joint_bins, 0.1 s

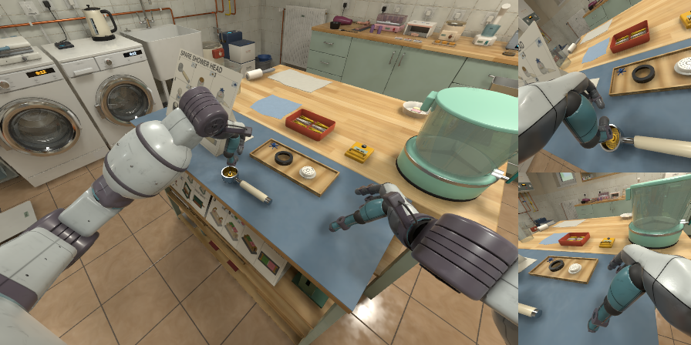R joints 78 53 -61 138 24 -71 110, 614 -46 80, 19 61 -77, 95 -30 0, 85, tips 21 -14 152, 22 129 153, 9 54 93. L joints 57 46 -17 123 32 -96 43, 689 316 63, 0 -1 -100, -98 -20 0, 10, tips 24 -37 133, 26 -79 135, 8 -54 90. Torso joints 361. Base. Head 24 44. Camera 232 33 514, 65 29 -70, 40 -91 0

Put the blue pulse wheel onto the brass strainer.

128 128 128 128 128 128 128 183 128 128 128 128 128 128 128 128 128 137 120 121 119 116 120 137 20 128 128 128 128 128 128 128 128 128 128 128 128 128 128 128
